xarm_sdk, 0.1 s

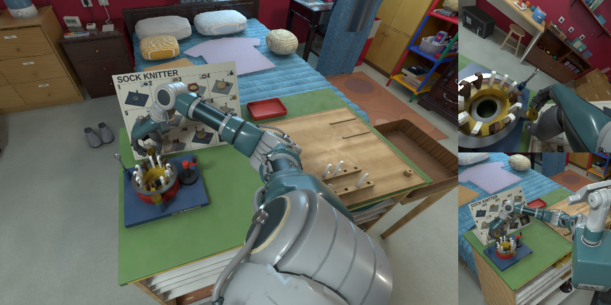R 567 -381 98, 0 0 -100, 81 59 0, 28, tips 15 25 124, 24 68 125, 6 68 125, -10 42 56, -22 42 51. Base. Head -60 48. Camera 92 -74 648, 34 -58 -74, -87 -50 0
arm.set_servo_cartesian([566.9, -380.6, 98.2, -180.0, -0.1, 126.2])
arm.set_gripper_position(246)
arm.move_thumb(15.4, 25.4, 124.4)
arm.move_index(23.6, 68.4, 125.2)
arm.move_middle(5.6, 67.9, 124.9)
arm.move_ring(-10.4, 42.2, 55.8)
arm.move_little(-21.9, 41.6, 50.9)
base.move(0.0, 0.0, 0.0)
head.move(-60.0, 47.7)

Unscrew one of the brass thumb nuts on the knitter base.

arm.set_servo_cartesian([566.8, -379.9, 98.5, -180.4, -0.3, 99.2])
arm.set_gripper_position(255)
arm.move_thumb(15.4, 24.2, 124.0)
arm.move_index(23.6, 68.6, 125.2)
arm.move_middle(5.5, 68.1, 124.8)
arm.move_ring(-10.4, 40.2, 61.9)
arm.move_little(-20.9, 39.6, 55.9)
base.move(0.1, 0.0, 0.0)
